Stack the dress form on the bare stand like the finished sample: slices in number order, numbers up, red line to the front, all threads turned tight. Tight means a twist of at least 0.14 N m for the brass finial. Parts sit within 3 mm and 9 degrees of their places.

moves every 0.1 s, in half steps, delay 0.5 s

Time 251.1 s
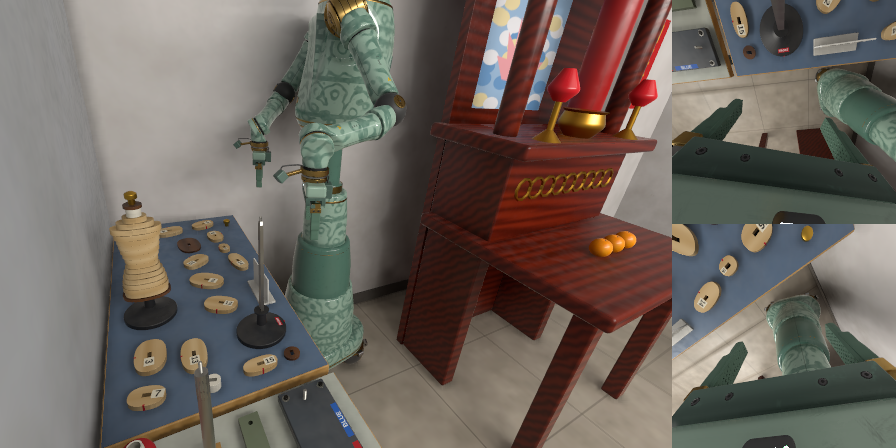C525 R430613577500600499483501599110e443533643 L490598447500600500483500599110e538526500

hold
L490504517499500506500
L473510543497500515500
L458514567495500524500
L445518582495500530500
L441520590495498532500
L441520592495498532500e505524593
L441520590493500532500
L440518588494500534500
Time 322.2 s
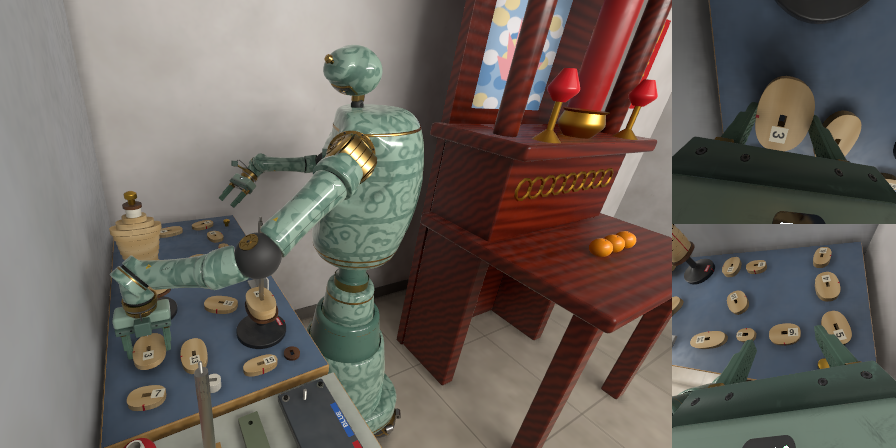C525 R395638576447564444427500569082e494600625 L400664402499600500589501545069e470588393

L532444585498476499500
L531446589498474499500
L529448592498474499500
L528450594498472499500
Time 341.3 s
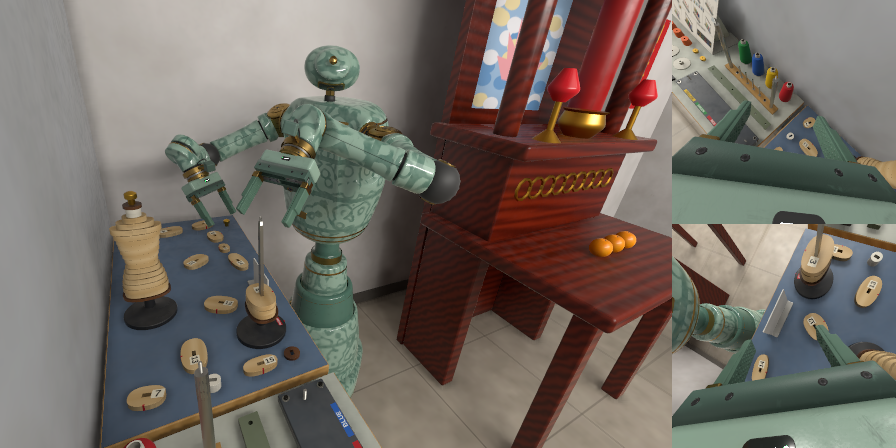C525 R420609481552584486467505406085e384583558 L472566387469564430409500541088e558553423

R413516578501468514500e488490548
R415524577501468514500
R417530577502470516500e494494553
R419536574499472515500e497500556
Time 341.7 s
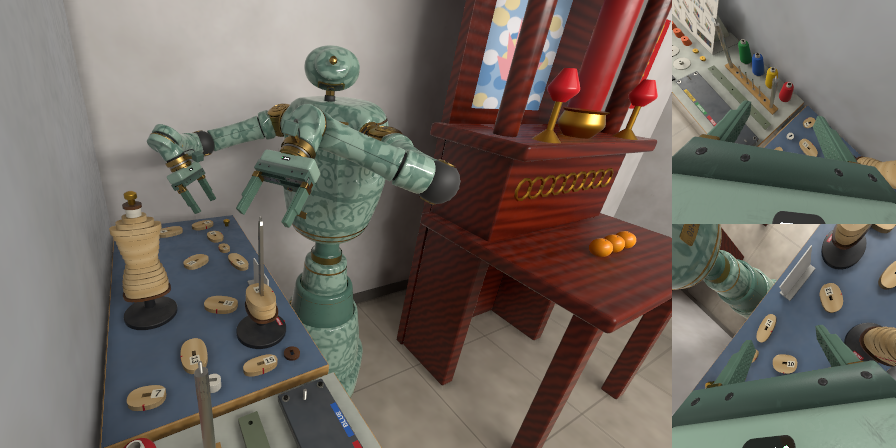C525 R402609498545589502491507401085e378575567 L472566387469564430409500541088e558553423

R421540574497472515500
R424546573495472515500
R428550572495474513500
R432554571493476514500
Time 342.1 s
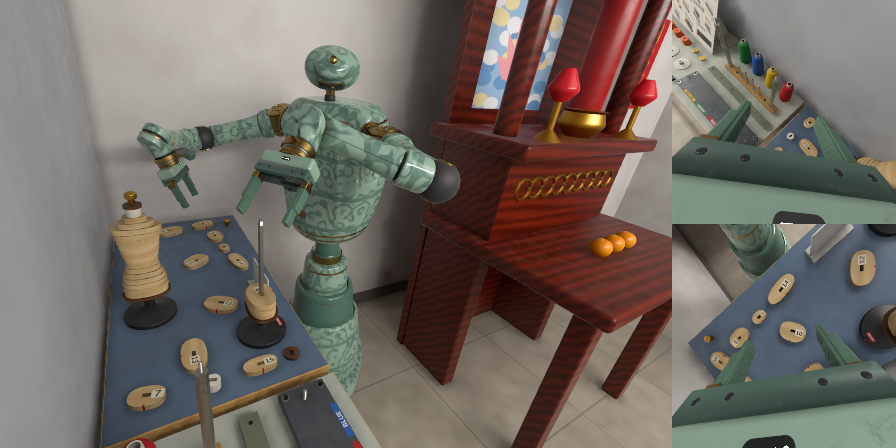C525 R384614514534593512513508401085e376574578 L472566387469564430409500541088e558553424

R434556571493476514500
R438558570493476512500
R440560569490476511500e530542550
R442564569488476511500
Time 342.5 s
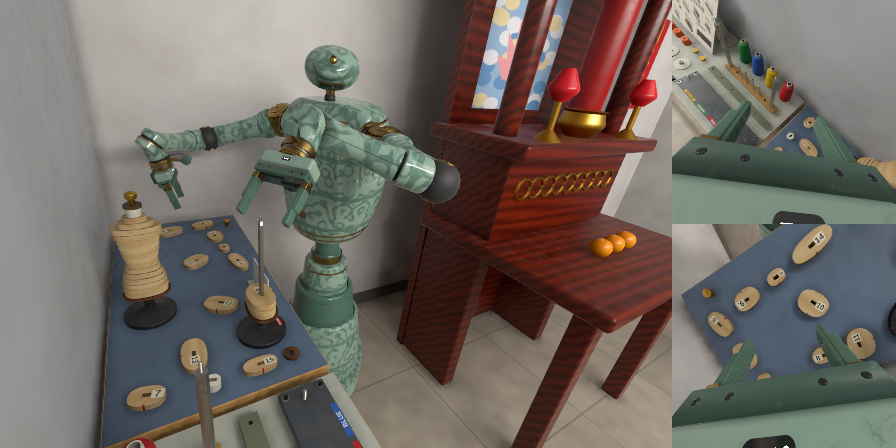C525 R367624530522597514532507405085e378578590 L472566387469564430409500541088e558553424

R444566568488478511500
R445566566488478511500
R449566563488478511500
R459554553490482509500
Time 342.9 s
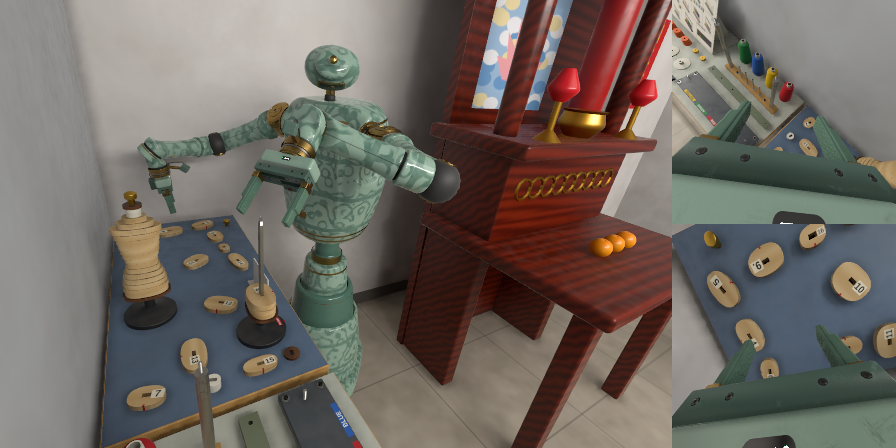C525 R353636545511599511548504412085e383586602 L472566387469564430409500541088e558553424

R470540540493488506500
R485522522497494505500
R496508507
hold
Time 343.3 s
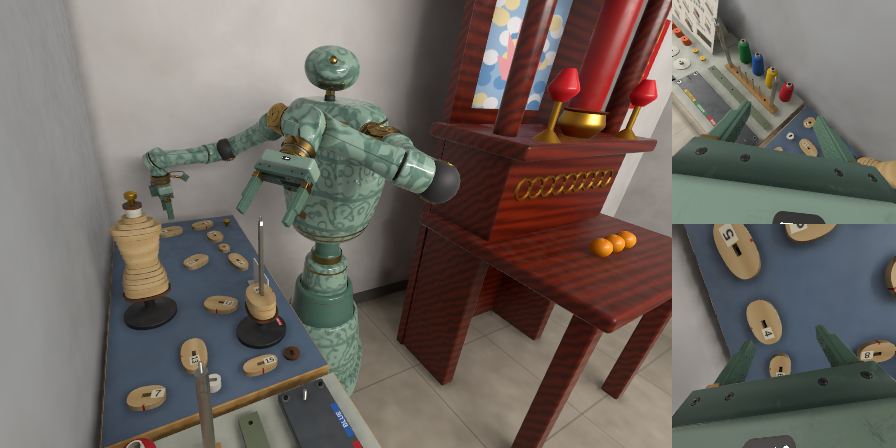C525 R342651559503600503562501422085e390592610 L472566387469564430409500541088e558553423

R500500500
hold
hold
hold
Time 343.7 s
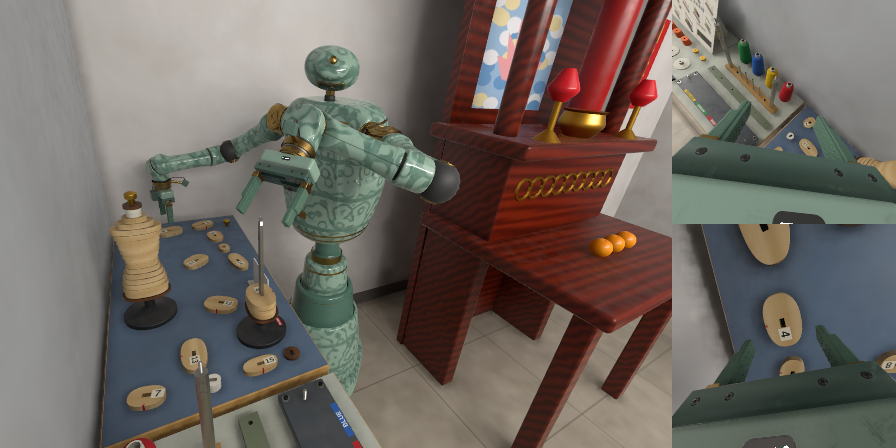C525 R338656565500600500566500425085e391593612 L472566387469564430409500541088e558553423

R502524501
R503550503
R503562503
R505562503498500500500
R502546501
R502532501
